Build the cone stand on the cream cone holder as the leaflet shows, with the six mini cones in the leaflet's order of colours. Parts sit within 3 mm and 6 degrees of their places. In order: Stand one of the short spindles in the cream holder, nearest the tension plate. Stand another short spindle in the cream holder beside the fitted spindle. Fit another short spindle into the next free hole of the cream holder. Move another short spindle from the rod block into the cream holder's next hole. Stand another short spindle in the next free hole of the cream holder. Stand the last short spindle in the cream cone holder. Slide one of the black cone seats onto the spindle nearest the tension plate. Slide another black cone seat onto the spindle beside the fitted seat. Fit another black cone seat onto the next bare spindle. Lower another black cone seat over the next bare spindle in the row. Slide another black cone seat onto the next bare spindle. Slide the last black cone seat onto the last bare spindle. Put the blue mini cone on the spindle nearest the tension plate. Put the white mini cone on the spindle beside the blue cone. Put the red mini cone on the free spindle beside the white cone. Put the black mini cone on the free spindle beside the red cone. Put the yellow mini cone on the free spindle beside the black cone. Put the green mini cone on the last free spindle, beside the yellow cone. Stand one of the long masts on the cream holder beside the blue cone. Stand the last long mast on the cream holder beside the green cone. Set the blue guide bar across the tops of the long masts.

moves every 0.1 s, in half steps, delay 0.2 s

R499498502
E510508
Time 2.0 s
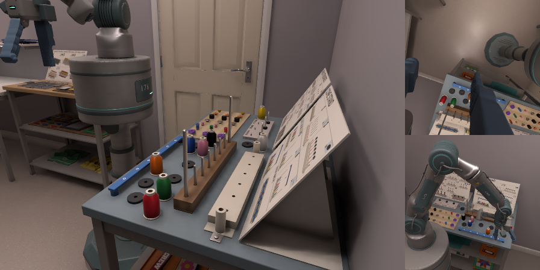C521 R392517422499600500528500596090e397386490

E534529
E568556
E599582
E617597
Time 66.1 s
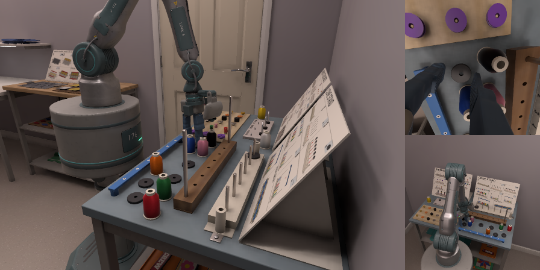C521 R493590466510599490568486428052e453438482

R499498499
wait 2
R497506500
R496514499500502500500
R496520499
R496520502
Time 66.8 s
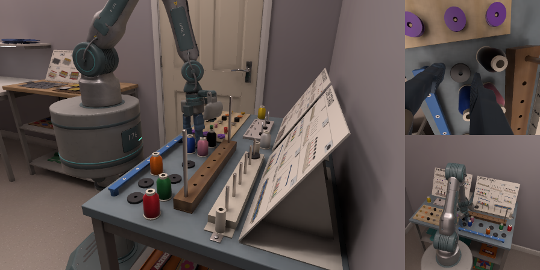C521 R493591466510599490569486429052e454439482

R496514504
R496508504
R496504502
R497502500
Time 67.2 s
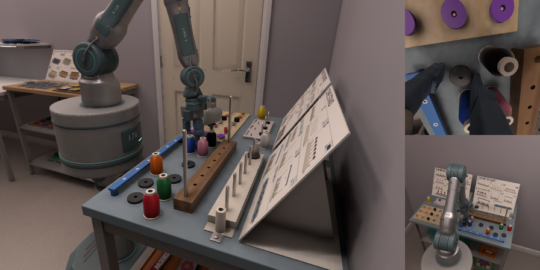C521 R492595466509599490568486428052e457441481

R499502499500500500478
hold
hold
hold
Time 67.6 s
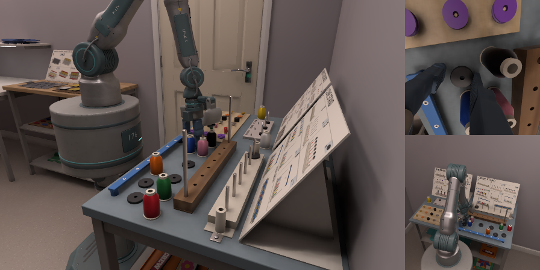C521 R492596466509599491568487428051e457442481

hold
R516498482496500496500
hold
hold
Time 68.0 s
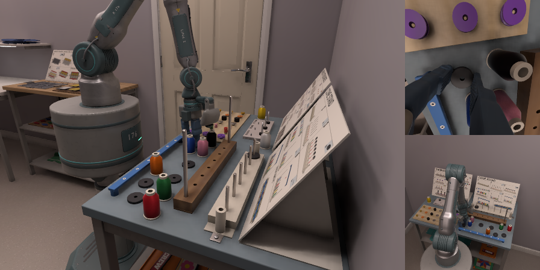C521 R490596468508599492568489428039e458442481

R516480482
R516458482
R512426484
R503404494
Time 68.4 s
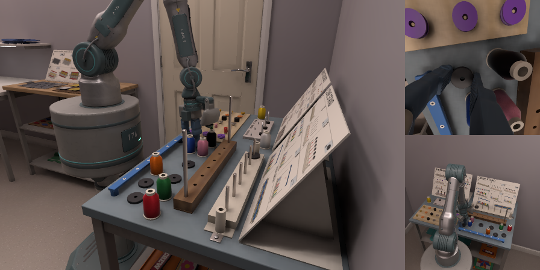C521 R491595467508599492568489427039e457441481

R514396485
R533406468500498500500
R551430452500486503500
R562454440500474503500
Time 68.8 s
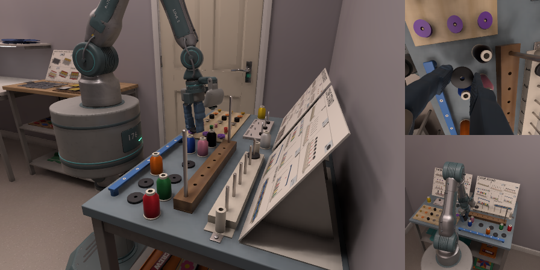C521 R494577464510599490568486428039e442431484

R573476432501468501500
R576490426500470500500
R577496423499474498500
R579498424499474498500
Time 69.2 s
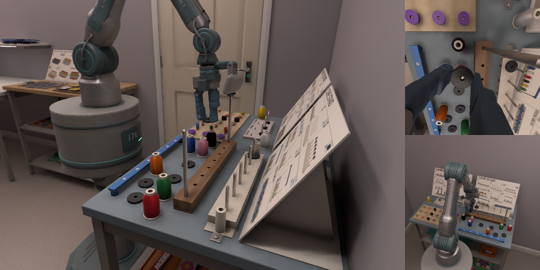C521 R507566451509599492579488440039e442431480

R578498424499474498500
R578500426500474500500
R572504432500476500500
R560512442499478498500
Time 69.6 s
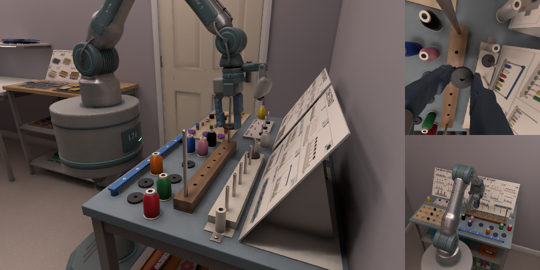C521 R525565434510599494590489457039e452441470

R535524463499486498500
R514530485
R504518499
R499504502
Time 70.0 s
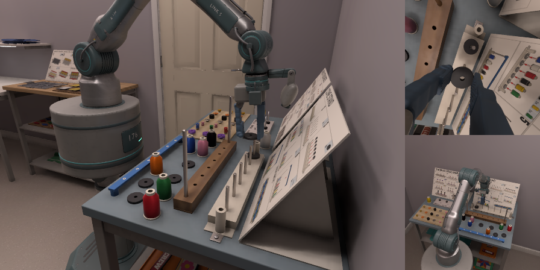C521 R537569422510599497595490472039e461452462

hold
hold
hold
hold
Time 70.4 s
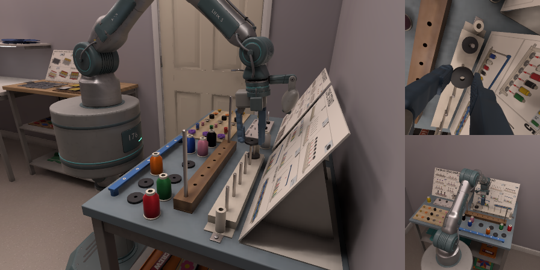C521 R538571421510599496595489472039e462454462

R499498504
hold
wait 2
R497500503
R497506505
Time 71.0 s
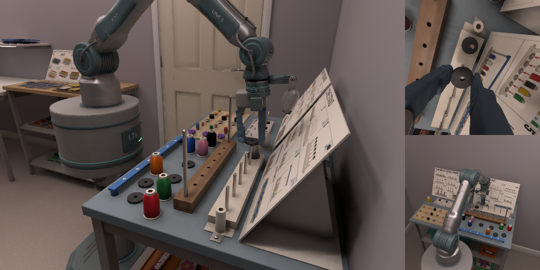C521 R538571421510599496595489472039e462454462

R497510505
R497510503
R498514501
R498522501
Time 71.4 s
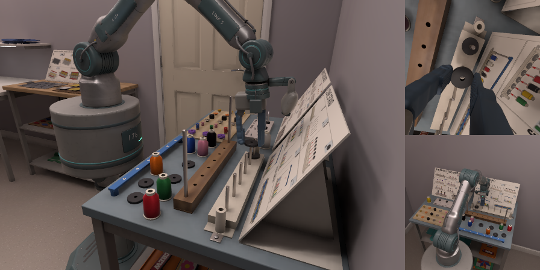C521 R538573422510599496595489472039e463454462

R499532502499500498500
R499540502
R499542502
R497542503
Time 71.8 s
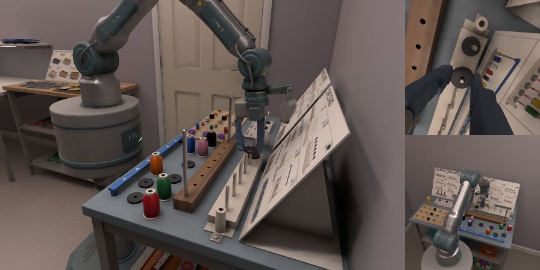C521 R538580422511599496595489472039e464457461

R498532501
R496522501
R499512502
R499506502
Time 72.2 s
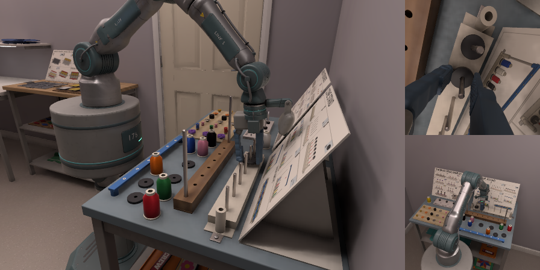C521 R538588422511599496595489472039e467461459

R499502502
hold
hold
R498498501500500500511
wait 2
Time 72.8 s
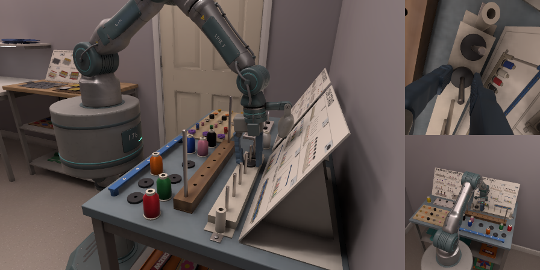C521 R538590422511599496595488472039e468463459

hold
hold
R499498502
R501492502
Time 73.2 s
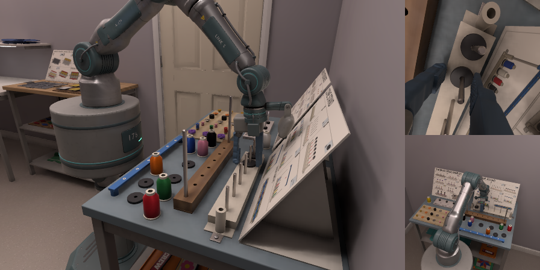C521 R538590422511599496595489472050e468463459

R502478501
R502454501
R500426500
R496406501
R494398502
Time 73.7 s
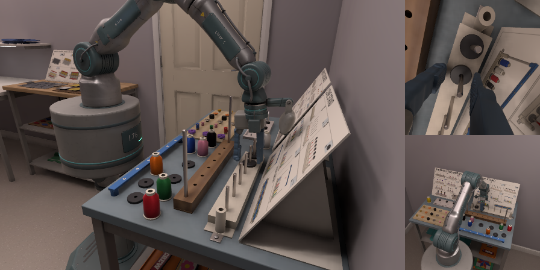C521 R538585422511599496595489472050e467461459

R475414508500494500500
R442446515500484500500
R414474520500478500500
R400488522500476500500
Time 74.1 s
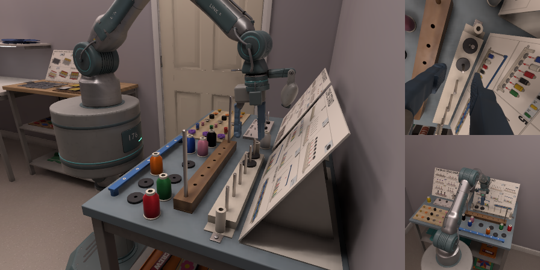C521 R536566422511599496596488473050e459450463

R399498524500474500500
R399502525500472500500
R404510523500470500500
R413520522500466500500
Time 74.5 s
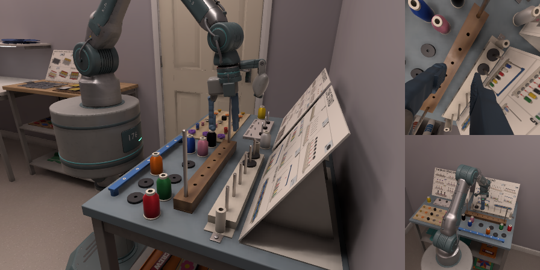C521 R516563426513599498599487491050e446438466

R426540519502472500500
R436564517
R452582512
R473590508
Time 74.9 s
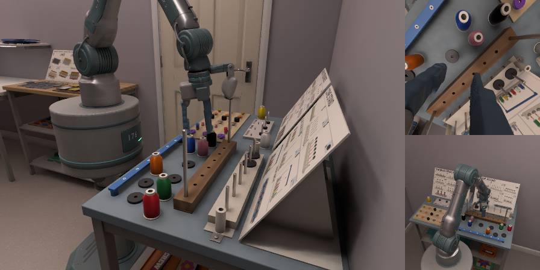C521 R498568431514599501598486514050e438433467

R487576504
R493552503
R495528503498500500500
hold
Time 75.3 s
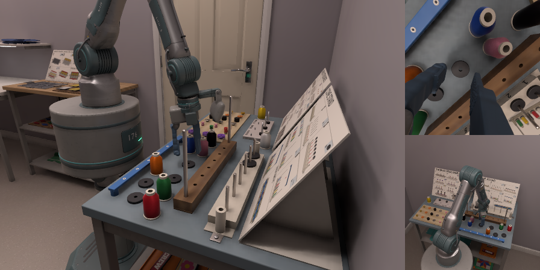C521 R491587432513599502598487514050e445440460

R500500502
hold
hold
R500504502
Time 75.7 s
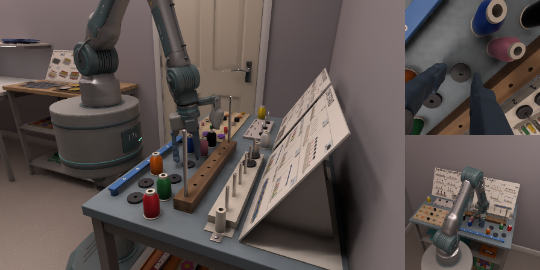C521 R491591432513599501598487515050e447442458

R500512500
R498518500
R496518501
R496514501
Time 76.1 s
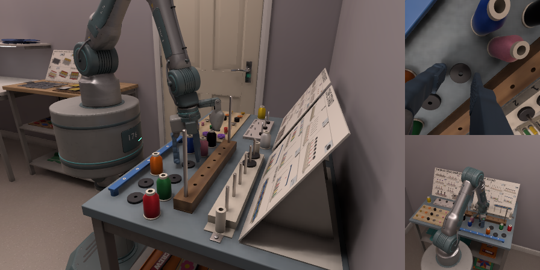C521 R491593432513599501598487515050e448444458

R496508501
R498504502
R498502502500500500480
hold
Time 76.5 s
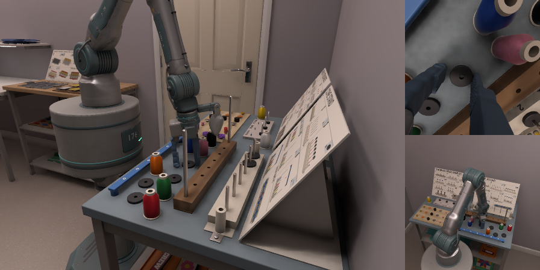C521 R491596432513599501598487515050e450446456

hold
hold
hold
hold
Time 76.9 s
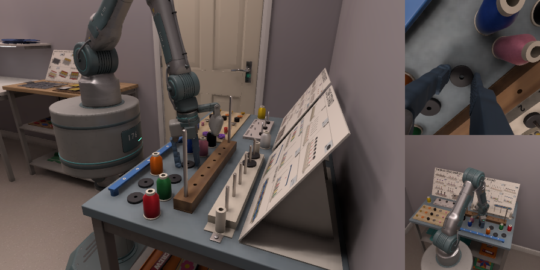C521 R490596432513599501598487515042e450446456

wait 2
R499482504
R500460502
R504428499
R513406496
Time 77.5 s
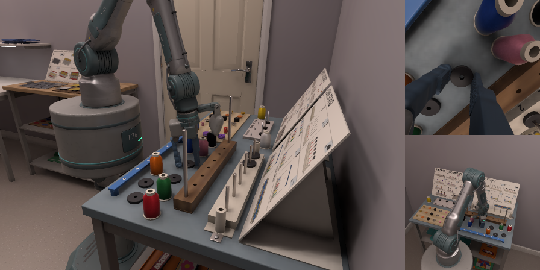C521 R491595432513599501598487515041e449445456

R533402484
R555416471
R578442461
R591464454
